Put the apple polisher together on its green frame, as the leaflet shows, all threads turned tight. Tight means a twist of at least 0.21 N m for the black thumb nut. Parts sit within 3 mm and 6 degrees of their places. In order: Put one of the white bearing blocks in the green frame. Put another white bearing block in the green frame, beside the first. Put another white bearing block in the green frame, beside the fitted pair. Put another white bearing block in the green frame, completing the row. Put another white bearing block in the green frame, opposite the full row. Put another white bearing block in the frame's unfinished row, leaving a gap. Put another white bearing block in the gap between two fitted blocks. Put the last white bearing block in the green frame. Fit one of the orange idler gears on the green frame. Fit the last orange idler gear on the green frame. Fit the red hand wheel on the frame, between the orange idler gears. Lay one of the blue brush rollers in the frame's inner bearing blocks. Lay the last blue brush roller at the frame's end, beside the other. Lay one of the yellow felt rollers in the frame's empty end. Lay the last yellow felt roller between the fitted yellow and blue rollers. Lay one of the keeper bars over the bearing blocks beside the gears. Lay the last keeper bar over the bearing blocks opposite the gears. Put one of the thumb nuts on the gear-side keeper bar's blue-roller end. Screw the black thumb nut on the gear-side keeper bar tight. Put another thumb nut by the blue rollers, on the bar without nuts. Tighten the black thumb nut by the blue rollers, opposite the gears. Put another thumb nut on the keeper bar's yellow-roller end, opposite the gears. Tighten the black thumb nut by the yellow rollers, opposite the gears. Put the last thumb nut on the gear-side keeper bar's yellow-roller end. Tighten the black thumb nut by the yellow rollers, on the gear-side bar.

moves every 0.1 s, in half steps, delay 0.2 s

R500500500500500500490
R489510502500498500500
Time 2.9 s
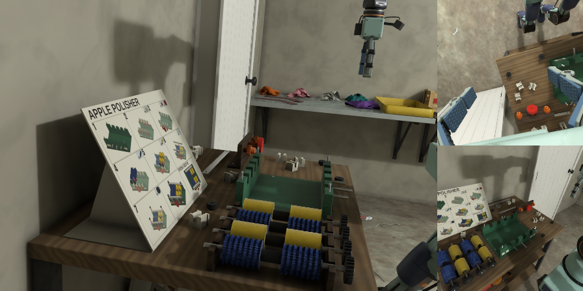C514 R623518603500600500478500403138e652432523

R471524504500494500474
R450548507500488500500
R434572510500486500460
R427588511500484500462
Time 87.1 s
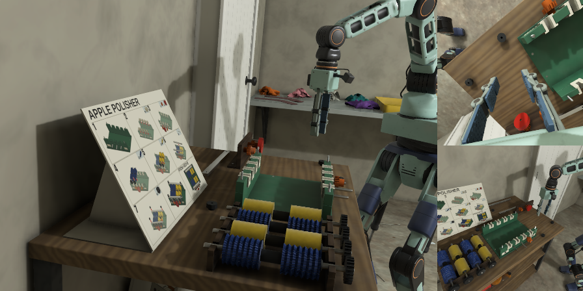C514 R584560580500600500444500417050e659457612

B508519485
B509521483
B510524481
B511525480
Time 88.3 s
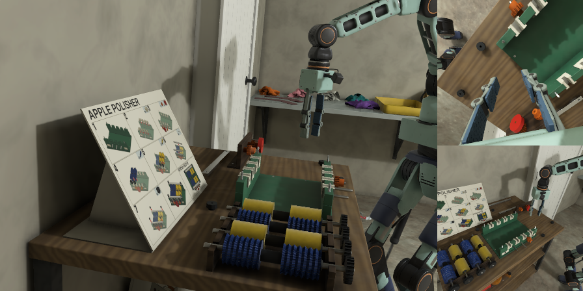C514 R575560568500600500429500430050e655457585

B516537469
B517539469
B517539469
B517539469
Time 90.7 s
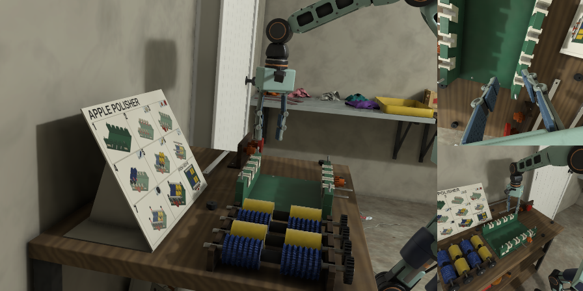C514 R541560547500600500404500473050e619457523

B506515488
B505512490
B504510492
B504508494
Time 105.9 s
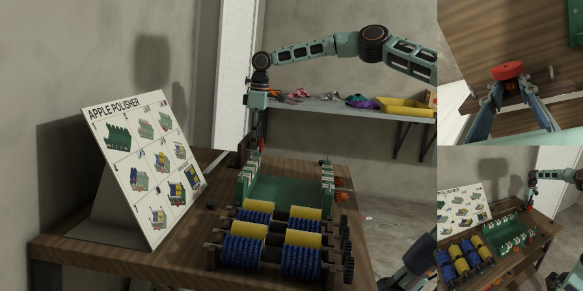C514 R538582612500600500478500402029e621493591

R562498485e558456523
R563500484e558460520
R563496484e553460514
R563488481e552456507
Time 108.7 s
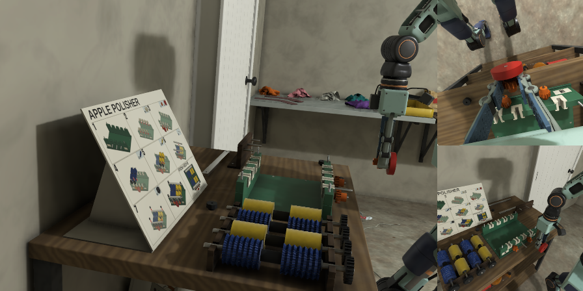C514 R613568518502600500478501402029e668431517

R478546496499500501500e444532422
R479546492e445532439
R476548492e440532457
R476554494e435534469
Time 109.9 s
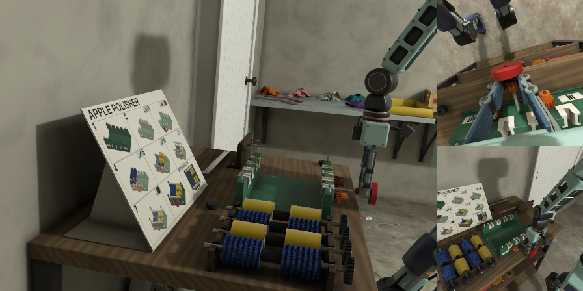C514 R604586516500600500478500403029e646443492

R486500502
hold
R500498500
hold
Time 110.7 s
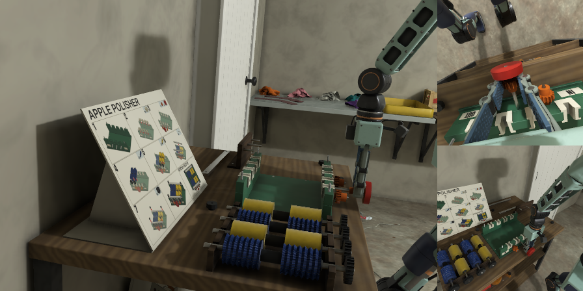C514 R599587517501600500478500403029e642445491

R448500511
R470500508
R491498502
R500498500
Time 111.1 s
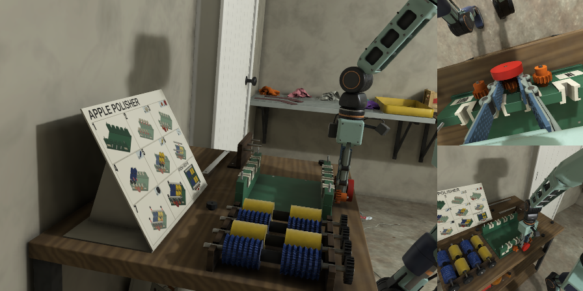C514 R589587519501600500478500403029e636449489

hold
R500500500500500500513
hold
hold
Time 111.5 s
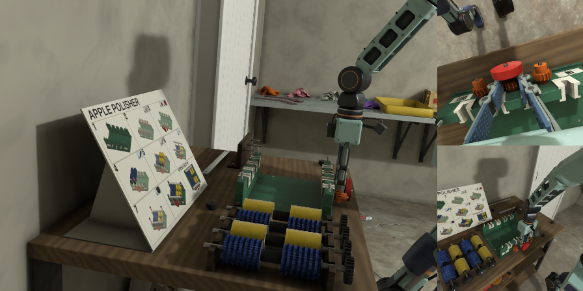C514 R589587519500600500478500403032e636449489

hold
R500496500
R500474500
R500452500
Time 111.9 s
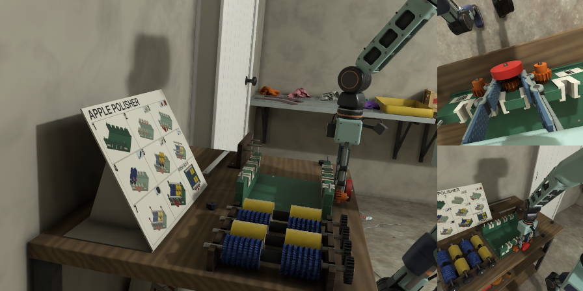C514 R589586519500600500478500403042e637449489

R501440499
R499436496e546472515
R484434479
R464434457
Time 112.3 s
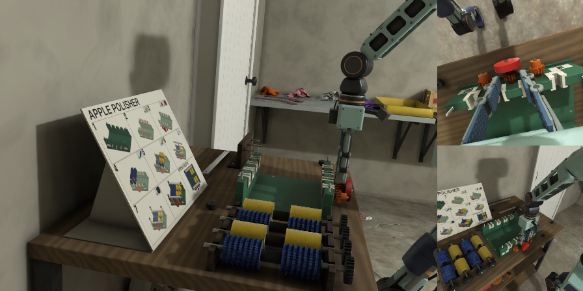C514 R589574519500600500478500403042e646443491

R443454427
R428478404
R417494392
R418502393500500500497e460550450
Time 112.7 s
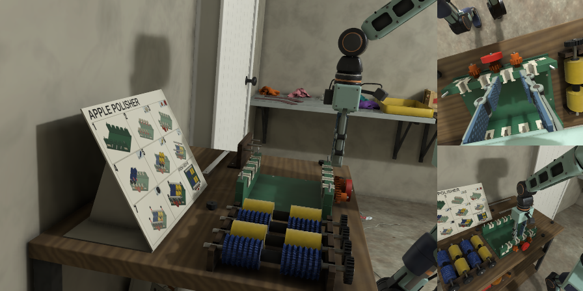C514 R577564505500600500477500403042e648446485

R420504395
R417506392
R420512392
R418518393
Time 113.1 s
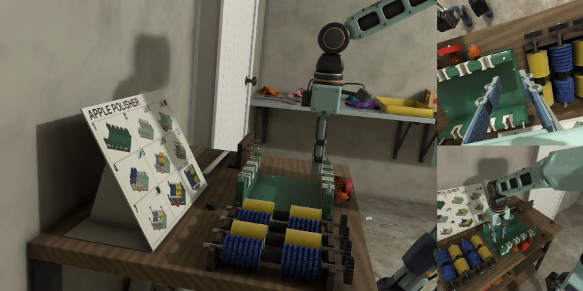C514 R560564482501600501477502403039e639458474

R421532399e447588461
R432544411e447588470
R453552438
R472552466
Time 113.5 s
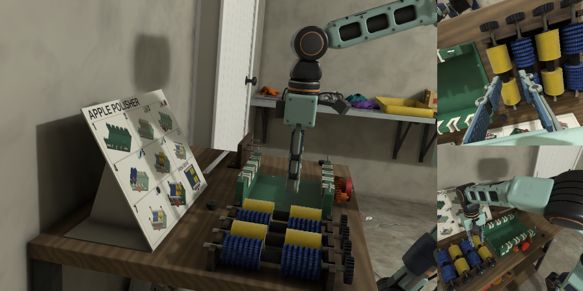C514 R543570461501600502477502403039e627477466

R489534488
R496512496
hold
hold
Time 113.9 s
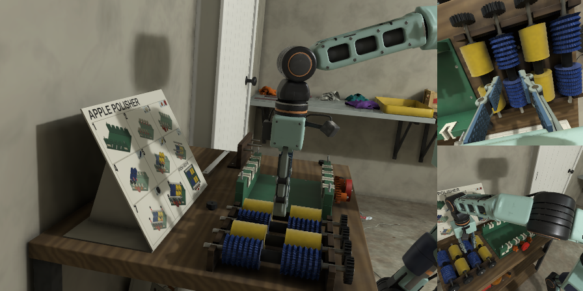C514 R540578456501600501477501403039e623483465

R500526500
R501552499
R500560497500498500500
R500548497
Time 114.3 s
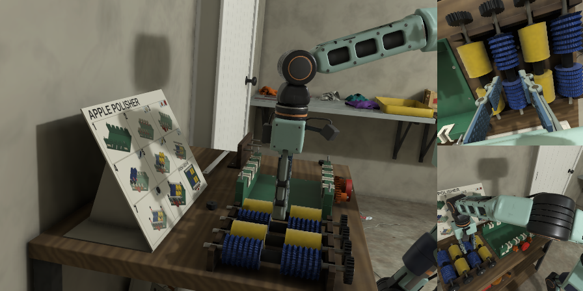C514 R540583456501600501477501403039e623486464

R500526500
hold
R500500500
R500500500500500500473
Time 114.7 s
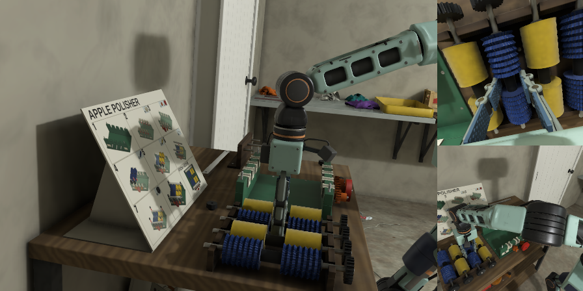C514 R540589456500600500478501402039e622489463

hold
hold
hold
hold
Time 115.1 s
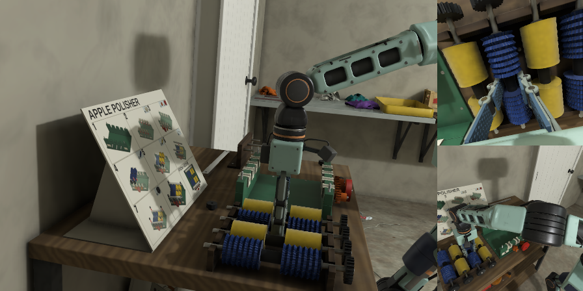C514 R540590456500600500478501402021e622489463

hold
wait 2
R500476500
R500450500
R501434504
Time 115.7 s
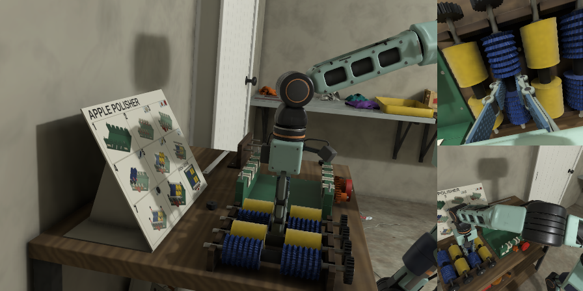C514 R540589456501600500478501402021e622488463

R503434516
R510442545
R517448576
R524456602e515438535
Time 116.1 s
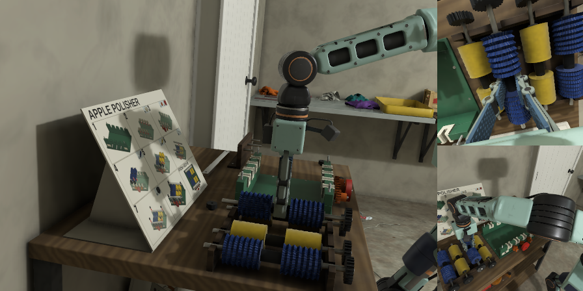C514 R540576458500600500478500402021e625480465

R526458616
R527458623
R527460623
R527470626
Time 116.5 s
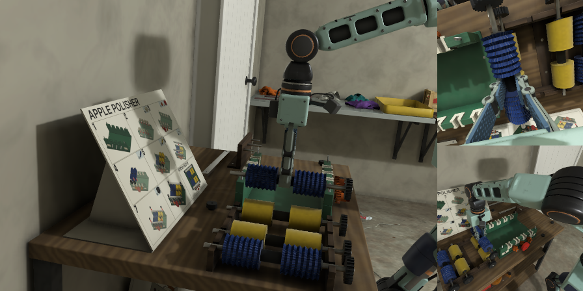C514 R546567481500600500478500402021e629467473

R525486625e493464546
R520516616
R517542600
R512556564501502499500
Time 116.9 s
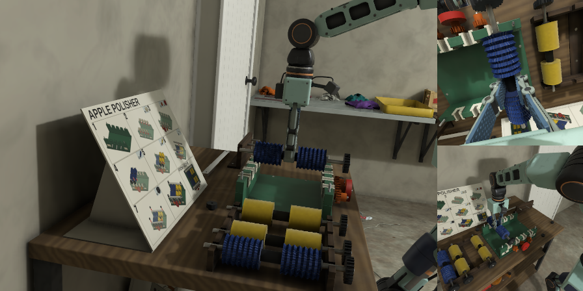C514 R551563508500600499478500402021e628459483

R505552530
R502532509
hold
hold
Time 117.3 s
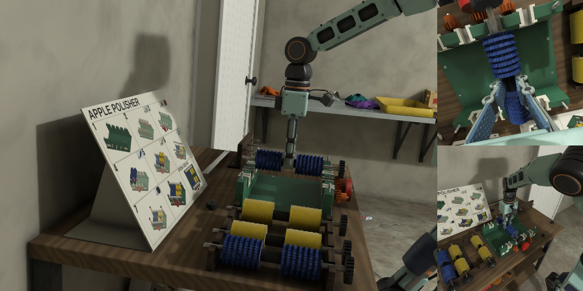C514 R554574520501600500477500403021e622463485

hold
R499504499
R499514499
R500530500500500503500
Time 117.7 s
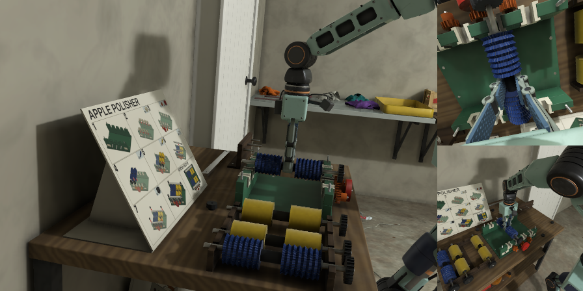C514 R553574520501600500477500403021e622463485

R500540500
R500530500500500500500
hold
hold
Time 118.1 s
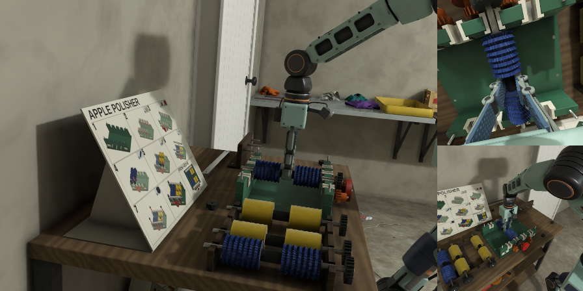C514 R553582520500600500478500403021e620466484

hold
R501502499500500500513
hold
hold
hold
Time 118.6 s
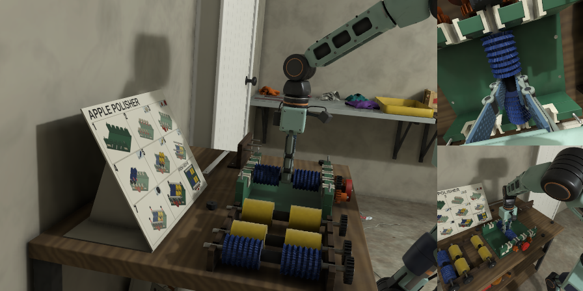C514 R553582520500600500477500403024e619466484

hold
hold
R500486500
R500464500
R500444500
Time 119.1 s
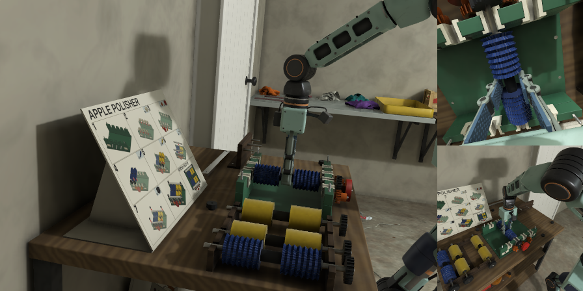C514 R553582520500600500477500403034e620466484

R500432500e526468511
R495434473
R486450430496500501500
R478472391494498500500
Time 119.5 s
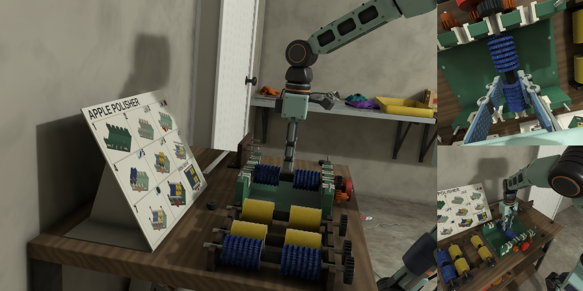C514 R553569519500600500477500403034e626460485

R473486379494500500500
R473496377493500501500
R473502374491500502500
R473504377491500502506e499526474
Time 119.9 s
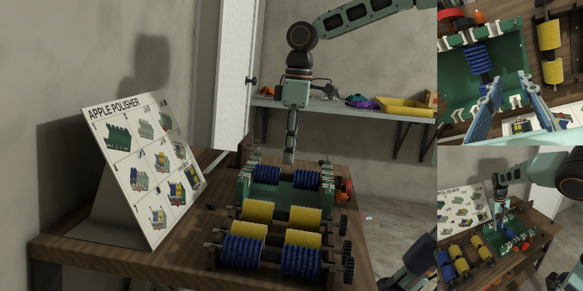C514 R548563497499600496477496403034e629463478

R473504377493500501500e493528477
R473504377493500501500e490538471
R473508377491500502500e492552461
R473512377491500502500
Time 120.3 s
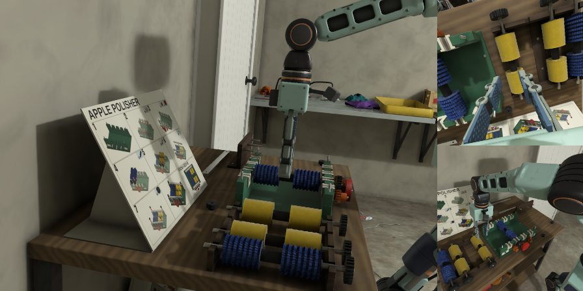C514 R542564470499600492477492403040e627470471

R473516377491500502500
R473524382491500502500
R474538389491500502500
R480546414
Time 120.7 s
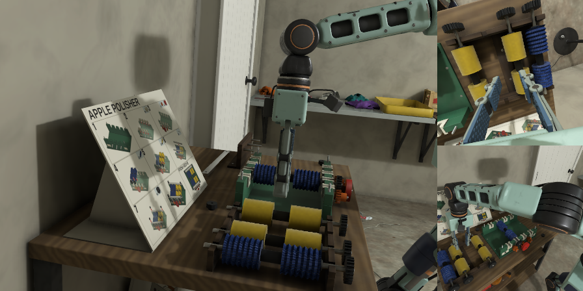C514 R536567443498599487477487403040e623483465

R486550445
R492538473497500503500
hold
R499502501
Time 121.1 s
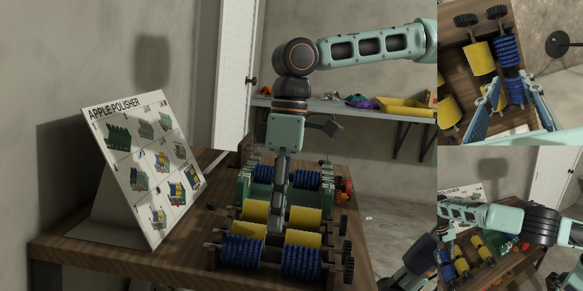C514 R533577427497599485478485404040e618495464

hold
hold
R497526497
R498552494
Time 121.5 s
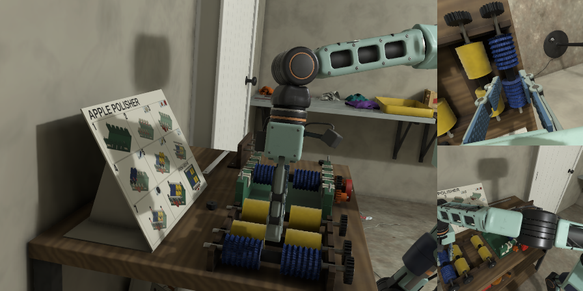C514 R533578426496599484478483404040e618495464

R498560491
R498546491499498501500
R499526496
hold
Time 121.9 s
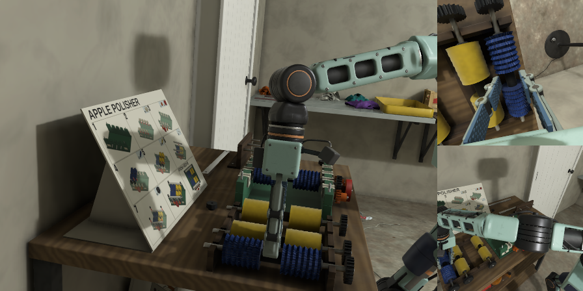C514 R532587425497599484478483404040e617501463

hold
R500498500500500500472
hold
hold
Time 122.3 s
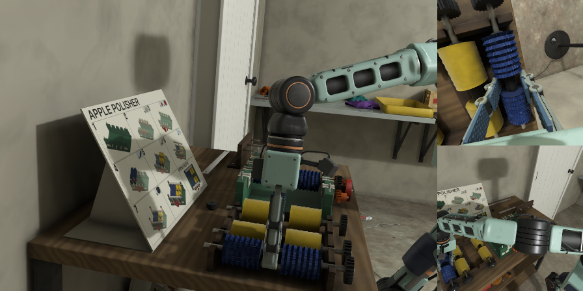C514 R532590424496598483479483404040e617502463

hold
hold
hold
hold
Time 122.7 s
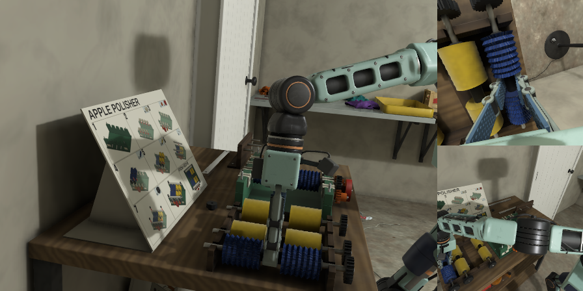C514 R532590424496598483479483404021e617502463

hold
R500476500
R500450500
R501432504
R503434516
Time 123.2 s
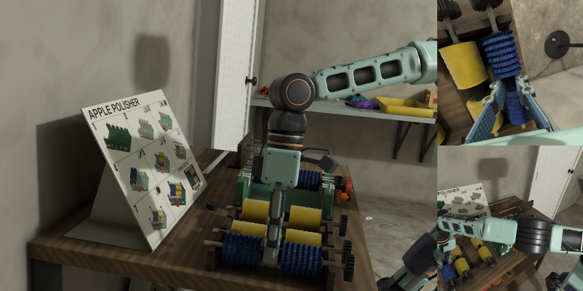C514 R532585424496599483479483404021e617499463

R511446549
R519456582e531424507
R525460609e533416516
R527464621e527426521
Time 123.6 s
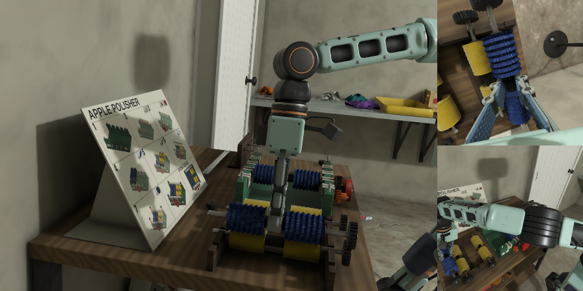C514 R534573434496598483479482404021e622487464

R529468626504500499500e524432527
R528468628
R529468629
R528470628503502497500
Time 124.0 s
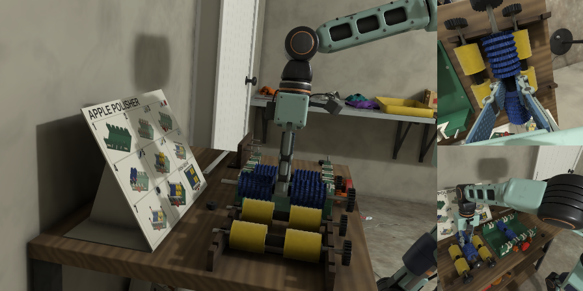C514 R541566461496599483479483404021e628471470

R528478631507502496500
R525490628510500496500e497474532
R521516620517500495500e486494520
R516542609522500494500
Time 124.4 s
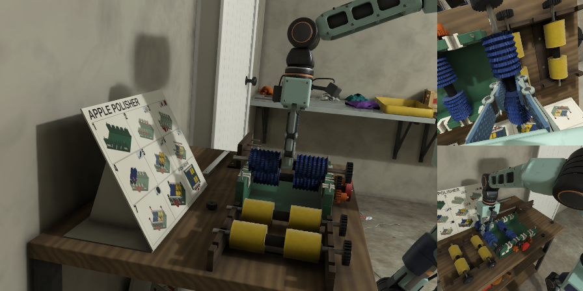C514 R547562488497599487478487403021e629462477

R510558569519502494500
R504554531513502497500
R501532510
hold
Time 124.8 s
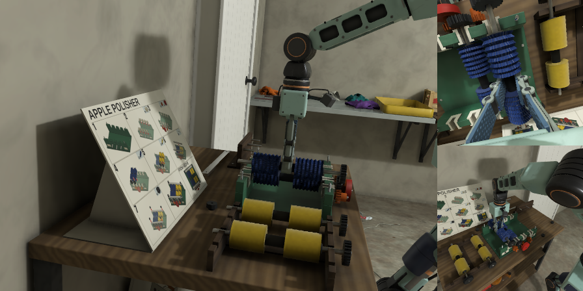C514 R550573505501600499477499403021e625467476

R500498500
hold
hold
R500506500
R500516500501498501500
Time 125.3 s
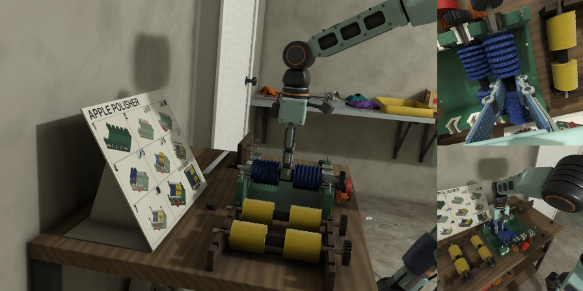C514 R550574505501600500477500403021e624468476

R500532500
R500540500
R499528501
R500508500
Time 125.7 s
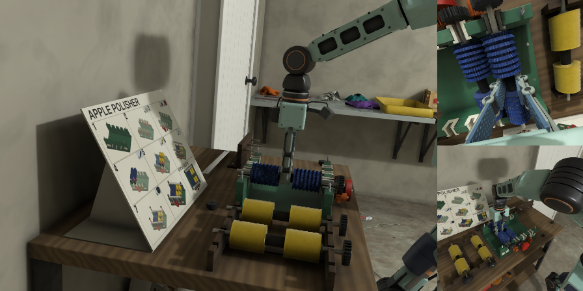C514 R550580505500600501478501402021e623471475

hold
hold
R500498500
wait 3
R500500500500500500513
hold
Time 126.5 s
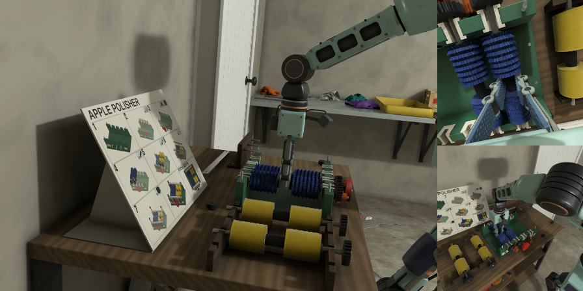C514 R550582505500600500478500402021e622471475

hold
hold
R500492500
R501468499
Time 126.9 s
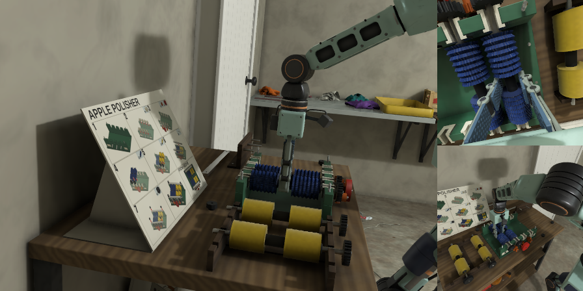C514 R550582505500600500478500402034e622472475

R500446494
R498436489
R492444464500500500506
R485470420
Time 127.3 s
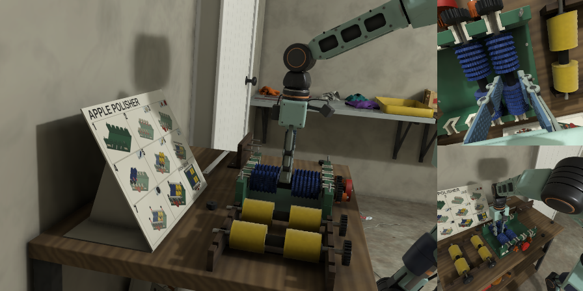C514 R549572504500600500478500402034e626467475

R479500383
R476522374499502499500
R480534390
R486544430
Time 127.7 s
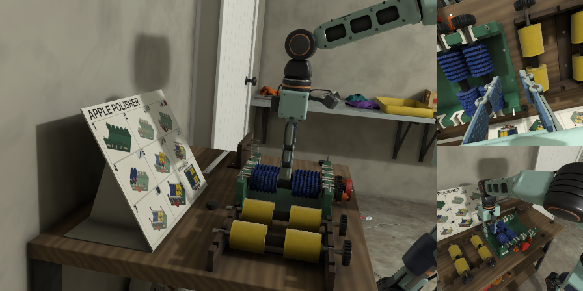C514 R545570482500600500478501403040e628473468

R494544463
R497526487
R499506499
hold
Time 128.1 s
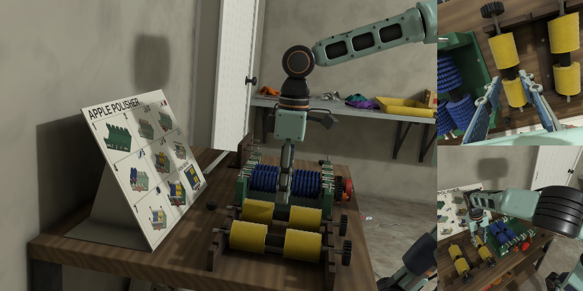C514 R543578472501600500477501403040e626479465

hold
R500526500
R503552500e490516498
R501558501
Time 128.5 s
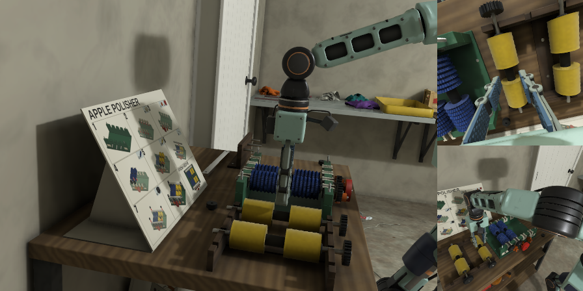C514 R543580472500600500477500403040e626480465

R500546503
R501528501
hold
hold
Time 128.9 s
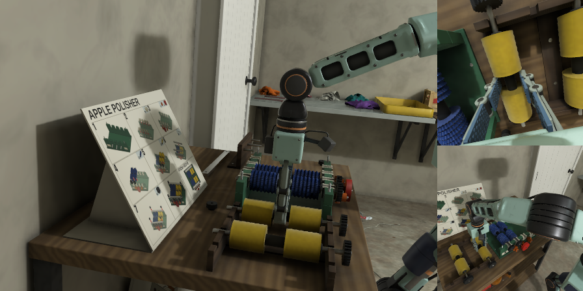C514 R544590472500600500477500403040e624484464

R500500500500500500472
hold
hold
hold
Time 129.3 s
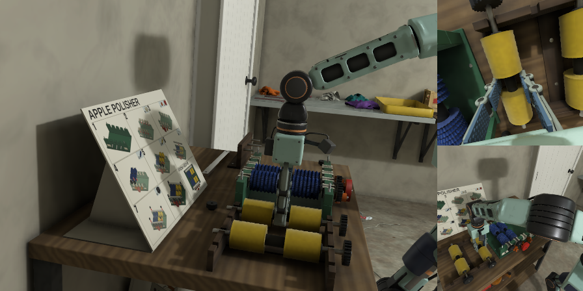C514 R544590472500600500477500403031e624484464

hold
hold
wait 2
R500476500
R500452500
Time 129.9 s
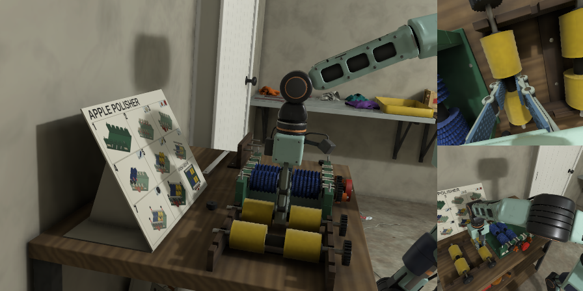C514 R544590472500600500477500403021e624484464

R500434503
R502434511
R508436536
R515438565
